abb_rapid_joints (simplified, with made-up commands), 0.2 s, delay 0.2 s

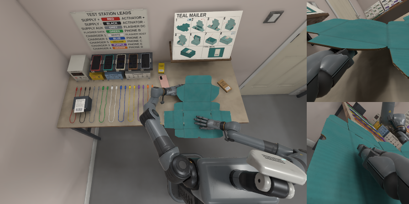R joints 8 63 -59 124 43 -19 -9, 384 -82 783, 13 24 -96, 39 88 27, 30, tips 58 103 74, 33 143 96, 6 156 97, -22 146 94. L joints 72 42 -126 55 38 51 54, 648 132 834, 4 -42 -91, -34 85 -40, 30, tips 57 -103 74, 34 -145 92, 6 -153 102, -22 -144 97. Torso joints 687. Base. Camera 100 300 1940, 41 2 -91, -2 -100 -3
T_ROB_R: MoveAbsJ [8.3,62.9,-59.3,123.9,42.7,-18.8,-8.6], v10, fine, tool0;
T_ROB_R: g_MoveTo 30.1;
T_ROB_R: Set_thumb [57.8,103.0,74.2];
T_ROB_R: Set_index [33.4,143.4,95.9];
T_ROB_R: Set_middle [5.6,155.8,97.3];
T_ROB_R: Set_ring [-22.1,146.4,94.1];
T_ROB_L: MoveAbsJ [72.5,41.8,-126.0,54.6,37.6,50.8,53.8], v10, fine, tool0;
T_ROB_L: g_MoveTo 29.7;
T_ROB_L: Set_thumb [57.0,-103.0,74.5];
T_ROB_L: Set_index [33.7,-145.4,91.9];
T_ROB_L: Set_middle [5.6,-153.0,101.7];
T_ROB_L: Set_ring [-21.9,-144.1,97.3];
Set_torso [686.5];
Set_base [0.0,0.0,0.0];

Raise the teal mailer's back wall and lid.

T_ROB_R: MoveAbsJ [9.4,61.9,-59.8,123.3,42.7,-23.0,-7.4], v40, fine, tool0;
T_ROB_R: g_MoveTo 13.0;
T_ROB_R: Set_thumb [58.6,103.1,74.3];
T_ROB_R: Set_index [32.9,137.6,101.3];
T_ROB_R: Set_middle [5.6,145.8,108.5];
T_ROB_R: Set_ring [-21.1,137.8,103.7];
T_ROB_L: MoveAbsJ [73.6,47.4,-122.6,67.3,31.1,46.4,52.4], v300, fine, tool0;
T_ROB_L: g_MoveTo 27.2;
T_ROB_L: Set_thumb [56.4,-103.9,73.5];
T_ROB_L: Set_index [33.7,-143.1,95.9];
T_ROB_L: Set_ring [-22.1,-144.1,97.3];
Set_torso [685.1];
